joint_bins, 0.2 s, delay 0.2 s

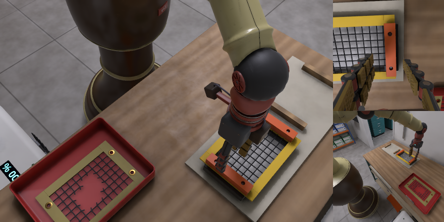R joints 35 48 26 46 0 60 -24, 671 -450 916, 1 -1 -100, -19 -98 1, 54. Torso joints 262. Base. Camera 720 -803 1580, -29 47 -83, 85 53 0

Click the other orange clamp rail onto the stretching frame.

128 104 137 149 128 121 128 174 128 128 128 128
